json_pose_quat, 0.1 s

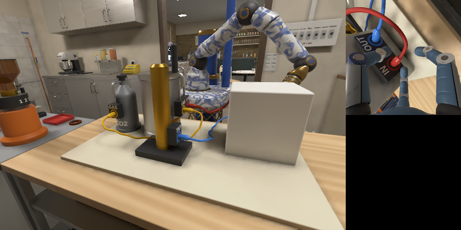R 306 379 869, 45 -46 -77, -7 84 -54, 50, tips 0 -35 146, 29 17 147, -26 17 146. Base. Camera 1049 305 1114, -84 -42 -34, -43 90 -4
{"arm": {"position": [0.306, 0.379, 0.869], "rotation": [0.214, -0.100, 0.934, -0.267], "gripper": 0.050, "thumb": [0.000, -0.035, 0.146], "index": [0.029, 0.017, 0.147], "middle": [-0.026, 0.017, 0.146]}, "base": [0.000, 0.000, 0.000]}

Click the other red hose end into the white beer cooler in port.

{"arm": {"position": [0.292, 0.389, 0.887], "rotation": [0.213, -0.100, 0.935, -0.267], "gripper": 0.054, "thumb": [0.000, -0.036, 0.147], "index": [0.031, 0.018, 0.147], "middle": [-0.031, 0.017, 0.147]}, "base": [0.000, 0.000, -0.001]}
